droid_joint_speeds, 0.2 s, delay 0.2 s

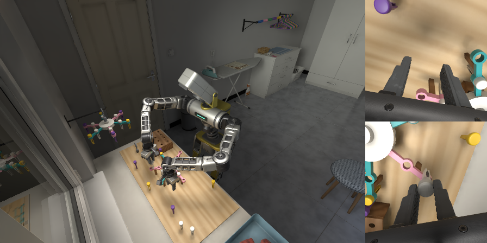R joints 104 22 -114 83 -75 74 129, 498 -97 186, 1 0 -100, 96 29 1, 22. L joints 88 27 -96 80 90 -83 -128, 510 123 148, -1 0 -100, -2 -100 0, 44. Torso joints 454. Base. Camera 855 687 1113, -52 -62 -59, -74 67 -6

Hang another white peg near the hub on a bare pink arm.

[-0.02, 0.03, -0.04, 0.13, -0.06, -0.07, 0.18, 0.87, -0.08, -0.08, -0.06, -0.73, 0.09, 0.11, -0.27, 0.60, 0.000, 0.000, 0.000, 0.00]
